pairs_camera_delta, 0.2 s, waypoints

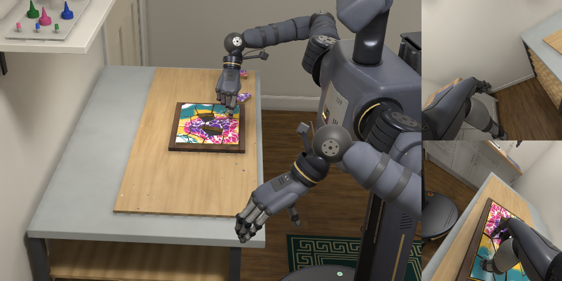R 73 -102 1968, -1 84 54, -19 53 -83, 37, tips 15 11 124, 15 81 125, 6 45 63, -10 42 56, -22 41 52. L 117 173 1187, -1 84 54, 98 -10 17, 96, tips 15 12 123, 21 -106 124, 4 -106 125, -13 -107 122, -28 -104 102. Base. Camera 1867, 1 -84 -54

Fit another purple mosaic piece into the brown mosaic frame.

R: position x=+2 y=-10 z=+2 grip=+1 thumb thumb_x=+0 thumb_y=+0 thumb_z=+0 index index_x=+0 index_y=+2 index_z=+0 middle middle_x=+0 middle_y=-1 middle_z=+6 ring ring_x=+0 ring_y=+0 ring_z=+4 little little_x=+0 little_y=+0 little_z=+3 | L: position x=-1 y=+0 z=+0 rotation rx=+0.0 ry=+0.0 rz=+0.1 | base forward=+0 left=+0 turn_left=+0.0
